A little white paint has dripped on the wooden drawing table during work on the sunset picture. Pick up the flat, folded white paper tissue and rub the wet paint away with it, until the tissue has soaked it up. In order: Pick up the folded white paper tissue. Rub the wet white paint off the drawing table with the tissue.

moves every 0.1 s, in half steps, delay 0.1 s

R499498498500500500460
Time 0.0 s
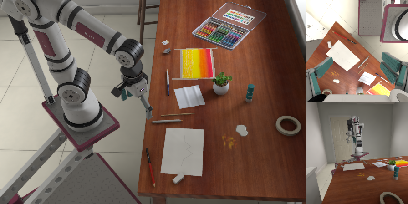C547 R470727457500600501438499579120e397635493

R506500508500496500460
R517506525500488500460
R532514546500480500460
R545522561500476500463
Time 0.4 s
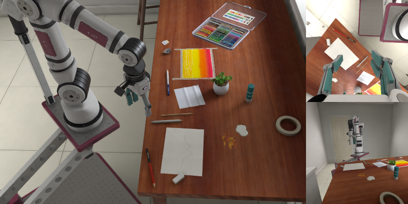C547 R473728461500600501434499575071e398635493

R552524571500474500500
R557526580502472499500
R556526578502472499500
R557528580502472499500
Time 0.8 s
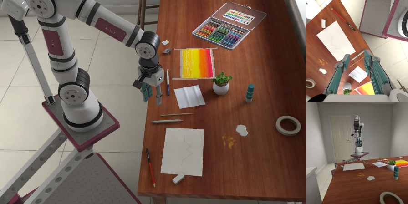C547 R485734477499600500420499560040e407635494

R556526578501474497500
R557526580501474497500
R557526580502472499500
R557528580500472500500
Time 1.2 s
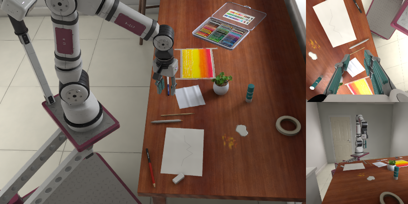C547 R498740494500600500410500543040e420636497

R555528576500472500500
R555532576502472499500
R553538573502472499500
R552548571501472497500
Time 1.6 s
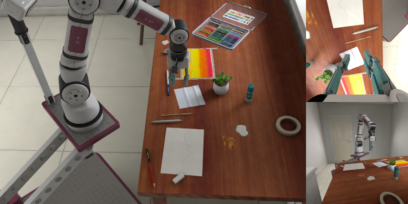C547 R510748511499600500403499523040e435639503

R544558564501472497500
R539570553502474499500
R530580540502474499500
R519586528502472499500
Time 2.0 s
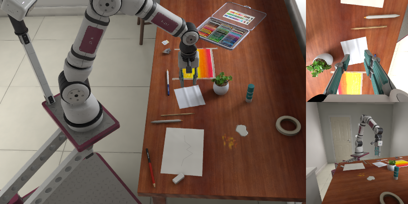C547 R520762524499600500400499503040e450646509

R509574513501474497500
R502554503501480497500
R499530498502488499500
R499510498500494500500
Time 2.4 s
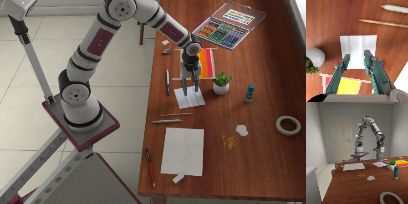C547 R522777527500600500401500485040e461654512

R499498498
hold
hold
hold
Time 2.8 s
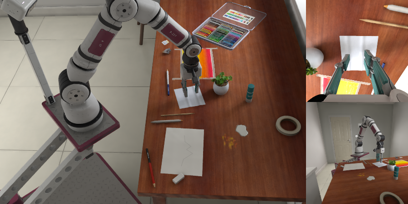C547 R522778527500600500401500484040e462654512

R497494499
R496492498
hold
hold
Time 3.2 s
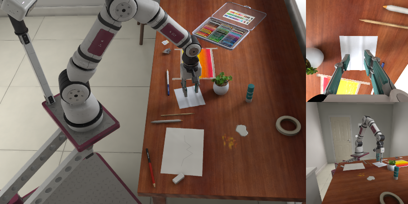C547 R522777527500600500401500484040e462654512

hold
R500498500
R501502502
R502506503
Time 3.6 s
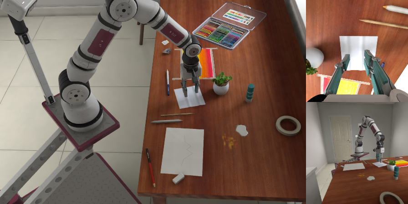C547 R522778527500600500401500484040e462654512

R502506506
R503506505
R503506505
R503506505
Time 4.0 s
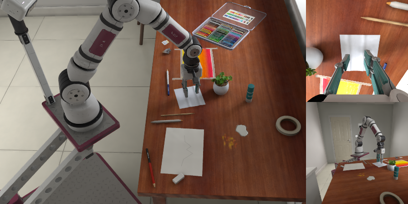C547 R523780528500600500401500484040e463655513

R502506503
R500506500
R497508499
R497508499
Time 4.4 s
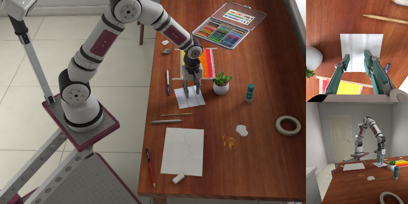C547 R524782529500600500401500484040e465657513

R499508498
R499508498
R499508498
R497508499
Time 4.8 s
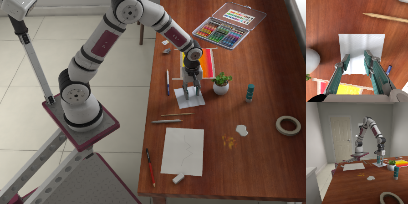C547 R524785529500600500401500484040e466658514

R497508499
R499496498
hold
hold
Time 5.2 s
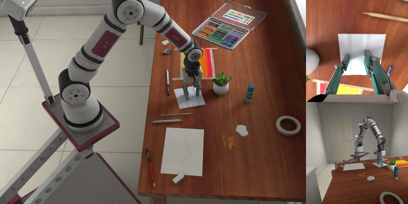C547 R524785528500600500401500484040e467659514

R497498499
hold
hold
hold
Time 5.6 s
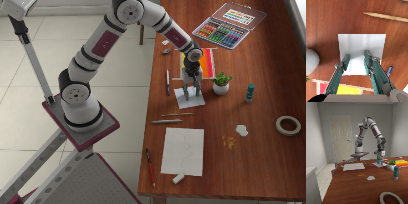C547 R524785529500600500401500484040e467659514

R497498499500500500490
R497498499500500500490
R500500500500500500490
R500500500502500499490
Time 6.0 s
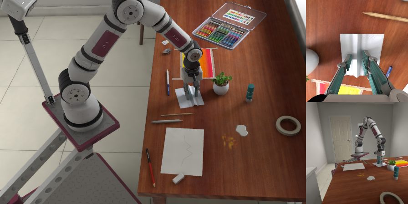C547 R523785529500600500401500484027e467658514

R497498499502500499490
R497498499500500500490
R500498500500500500493
R499498498500500500495
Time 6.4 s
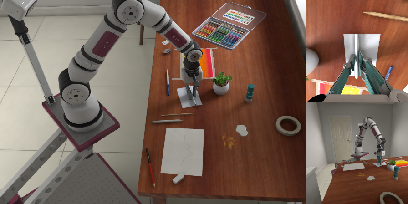C547 R523786529500600500401500484007e467659513

R499496498
hold
hold
hold
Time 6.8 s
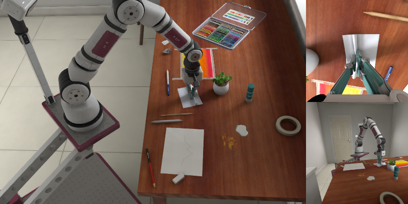C547 R524786529500600500401500484003e467659513

hold
hold
hold
hold
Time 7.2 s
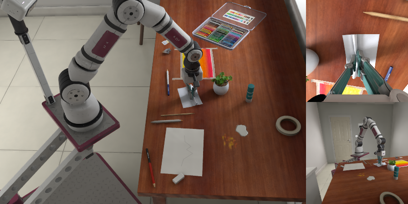C547 R524786529500600500401500484003e467659513

hold
hold
hold
hold
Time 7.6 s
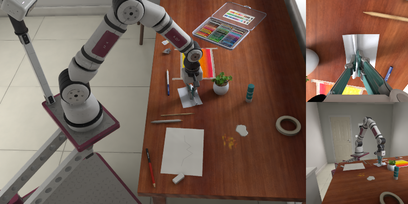C547 R524786529500600500401500484003e467659513

hold
hold
hold
hold
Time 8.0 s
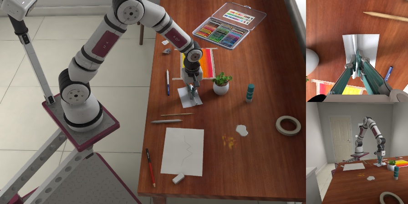C547 R524786529500600500401500484003e467659513

hold
hold
hold
hold
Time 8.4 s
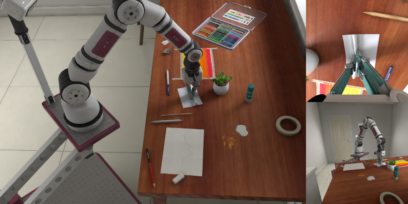C547 R524786529500600500401500484003e467659513

hold
hold
hold
hold
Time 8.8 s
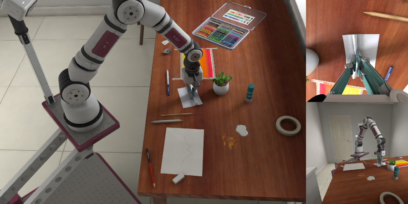C547 R524786529500600500401500484003e467659513

hold
hold
hold
hold
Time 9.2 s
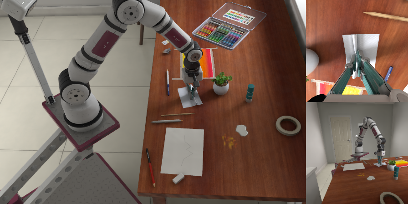C547 R524786529500600500401500484003e467659513

hold
hold
hold
hold
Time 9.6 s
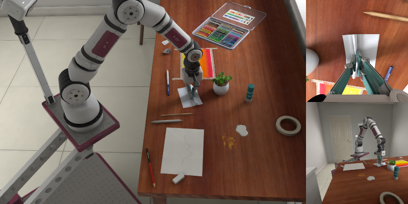C547 R524786529500600500401500484003e467659513

hold
hold
hold
hold
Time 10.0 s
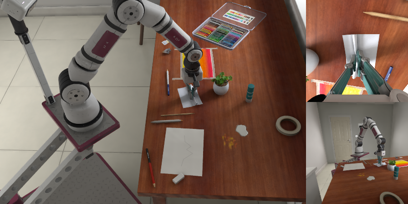C547 R524786529500600500401500484003e467659513

hold
hold
hold
hold
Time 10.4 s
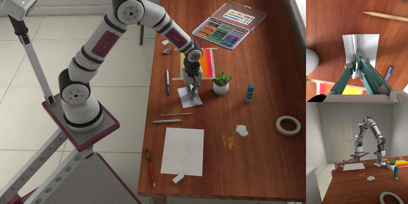C547 R524786529500600500401500484003e467659513

hold
hold
hold
hold
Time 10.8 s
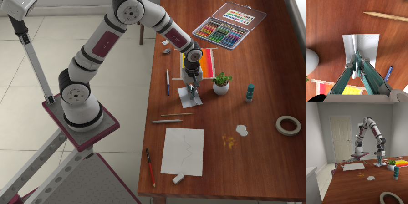C547 R524786529500600500401500484003e467659513

R499478498
R501456497
R504432492
R512420482
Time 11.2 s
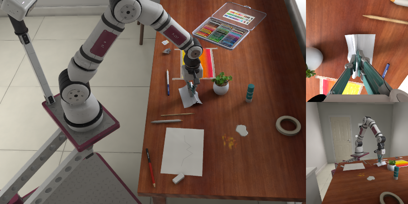C547 R524780528500600500401500484003e465657513

R526420463
R537434445
R547454431
R553472422
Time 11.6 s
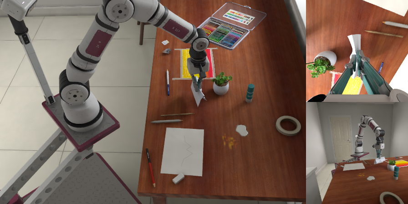C547 R530765519500600500401500484003e460652508

R557488420
R556496423
R557500420499500498500
R557502420
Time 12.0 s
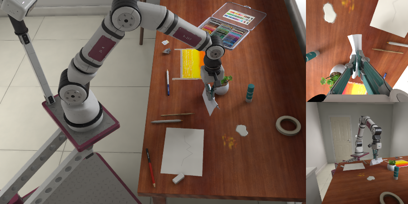C547 R543763502499600501401500484003e466656500

R557504420
R554508424
R553514425
R549518430
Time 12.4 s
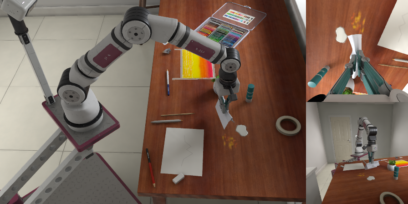C547 R555765485500600500401500484003e475664492

R537516445
R524512464
R510504483
hold
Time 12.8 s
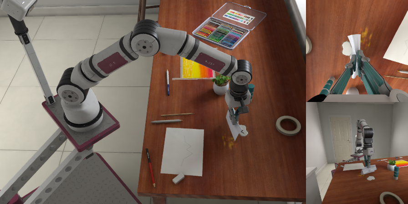C547 R562769475500600500401500484003e482673486

hold
hold
hold
hold
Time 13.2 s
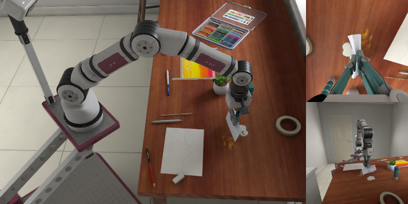C547 R563769475500600500401500484003e482673486

hold
hold
R497496502
hold
